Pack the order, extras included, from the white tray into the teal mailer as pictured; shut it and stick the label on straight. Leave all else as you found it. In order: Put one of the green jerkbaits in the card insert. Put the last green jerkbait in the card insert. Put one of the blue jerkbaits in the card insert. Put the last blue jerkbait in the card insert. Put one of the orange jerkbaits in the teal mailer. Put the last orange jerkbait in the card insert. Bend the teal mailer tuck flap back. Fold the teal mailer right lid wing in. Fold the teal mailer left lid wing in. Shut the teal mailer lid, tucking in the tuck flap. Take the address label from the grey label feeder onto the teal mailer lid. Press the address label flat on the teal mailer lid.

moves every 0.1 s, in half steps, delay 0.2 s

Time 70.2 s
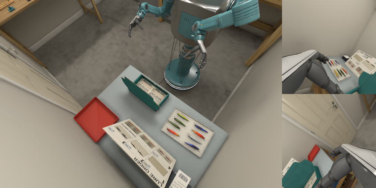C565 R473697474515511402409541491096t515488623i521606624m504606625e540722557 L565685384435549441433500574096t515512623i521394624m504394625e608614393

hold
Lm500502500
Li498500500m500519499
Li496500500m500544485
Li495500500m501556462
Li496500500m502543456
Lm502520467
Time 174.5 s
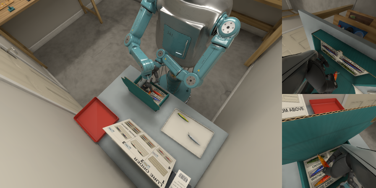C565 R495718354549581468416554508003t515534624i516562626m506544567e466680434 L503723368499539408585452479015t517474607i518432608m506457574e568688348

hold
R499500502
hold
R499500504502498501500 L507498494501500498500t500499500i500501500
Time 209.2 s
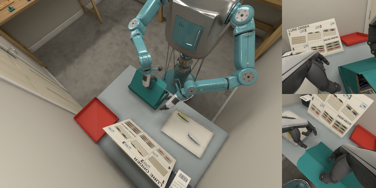C565 R503711362543587522446545429031t515514625i515578625m506544574e480661441 L516726327465591522564506576048t515496624i515411626m506456574e620671343

R501510507497502503500 L450510469471560491500
R501510507497502503500 L455506473472556495500
R503510508497500503500t499502499 L457508483470554494500
R503510510496500505500 L454504492467560497500
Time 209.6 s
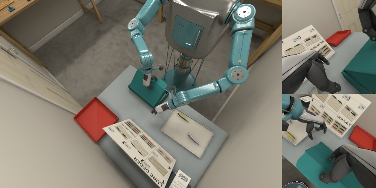C565 R503712363541589519444541428032t515514625i515578625m506544574e479663443 L506728319481597514591512540048t515496624i515411626m506456574e603663342

R503512510496500505500 L449502503465564501500
R504512510494500504500 L449500520461566506500
R504512510494500504500 L449494535459568510500
R504512510493500506500 L450490553460568514500
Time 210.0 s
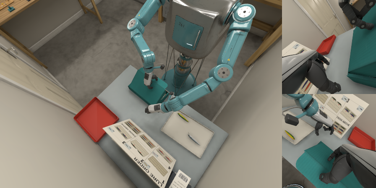C565 R504714364538591515443537426031t515515624i515579625m506544574e478664446 L495728319483599497598516492048t515496624i515411626m506456574e587665348

R504512510493502506500 L453490567461564517500
R504510510493502506500 L463502565467556517500e485510516
R505508509494500504500i499498500 L473516552474544516500e482512519
R505508509494500504500 L484528534485528511500
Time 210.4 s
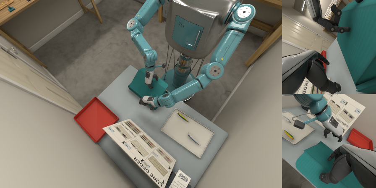C565 R505715366534593510441530425030t515516624i515579625m506544574e476667449 L485726331467593482581518444048t515496624i515411626m506456574e581667353

R505506509493500506500 L496534520493514506500
R505506509493500508500i500498500 L504540512
R508504507493500508500 L507542509
R508504507491500507500 L509532510
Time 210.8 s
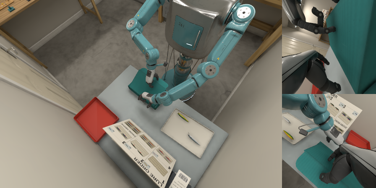C565 R506716367530595505440523423030t515516624i514578625m506544574e475668451 L483733336459589480572518433048t515496624i515411626m506456574e577671358

R508504507491500507500t499499501 L509518510
R506504507490500509500 L510508508
R504504506487500510500i501498500 L508502507
R503508503484500513500i501499500
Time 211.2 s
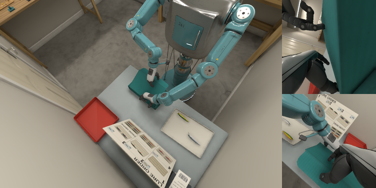C565 R507717368525597498439514422030t515515625i515578625m506544574e475670454 L485738338459589480572518433048t515496624i515411626m506456574e579674359

R502512501481500516500 L503502503
R498516499481500516500i500501500e500514515
R493518495481500514500e500514515
R487518488485500511500t501502499e503512510
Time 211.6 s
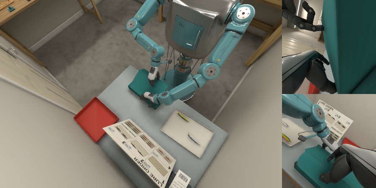C565 R507719368515598486438498421032t514514625i515577625m506544574e475673457 L486738339459589480572517433047t513496624i515411626m506456574e581674358

R481516482488500508500t500504499e503508503 Lt503500501
R479516478491500507500
R480518479491500507500t500510500 Lt504500501
R487522488487500510500t501512500 Lt505500500
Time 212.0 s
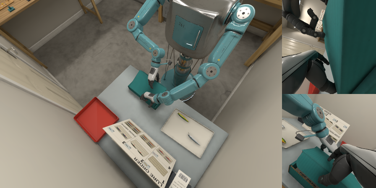C565 R504722365509597478439488422039t515507624i515578625m506544574e475675458 L486738339459589480572517432048t512497624i515411626m506456574e581674358

R493526495483502515500t501515500 Lt507499500
R499528502478502517500t502518499
R503530503475502518500t502519499 Lt505494501i500505500m500500499
R503528503478500517500t502520499 Lt504487501i500513500m500500497
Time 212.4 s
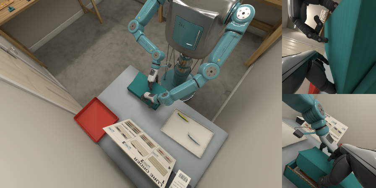C565 R503726365501595468440475424039t514507624i515578625m506544574e477679461 L486738339459589480571517432049t511498624i515411626m506456574e581674358

R503522503487500512500t502514500i500506500 Lt504483500i501516499
R501512503501502498500t503509500i500508500 Lt505488500i501509500m500500497
R500506500516502487500t502505500e493484486 Lt504496500i501500500m500500497
R500502500529500477500t502503500i500504500 Lt504503500i501495500m500500497
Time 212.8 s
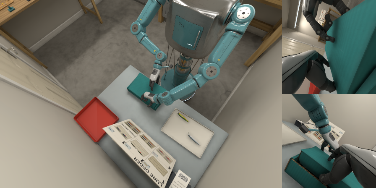C565 R504731367496592461442466426033t515514624i515582626m506544574e480684464 L486737339459589480572517433032t512486624i515422625m506456571e581674358

R501502498535500471500t502501500 L501506503t503505500i500494500m500500497
R500506500535500471500t501501500 Lt503505500i500494500m500500497
R500506500531500476500t500499500 Lt503505500i500494500m500500499
R500504500525500482500t500497500 L499500497t503505500m500500501
